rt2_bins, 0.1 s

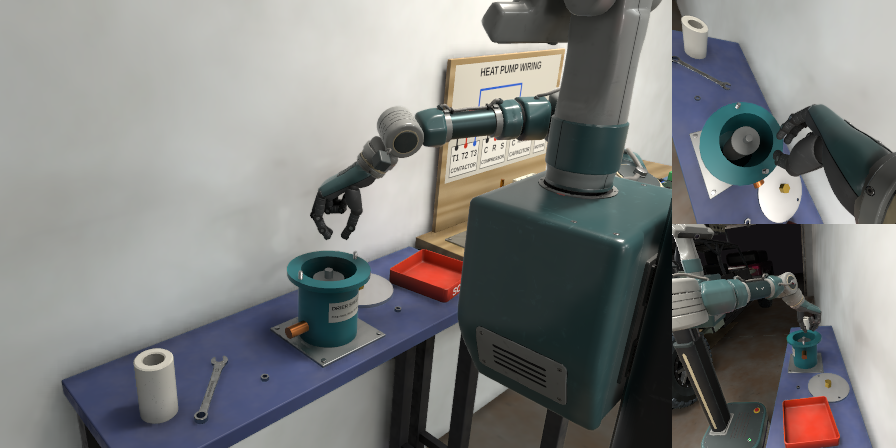R 528 -111 976, -1 0 -100, 82 57 -1, 17, tips 15 33 123, 23 65 125, 6 65 124, -10 40 65, -22 39 59. Camera -198 606 1407, 66 -65 -38, -69 -72 2

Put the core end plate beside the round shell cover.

0 124 137 125 128 128 122 190 127 124 129 129 130 129 128 130 129 128 128 128 128 128 128
